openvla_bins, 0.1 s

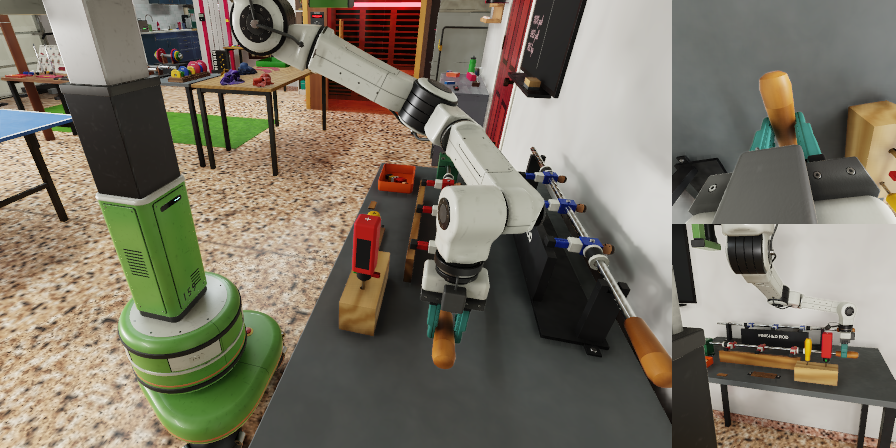R 184 180 624, 0 87 48, -96 -13 23, 31. Base. Camera 1366, 0 -86 -50

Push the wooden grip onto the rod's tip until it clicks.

128 128 128 128 128 128 55 128 128 128
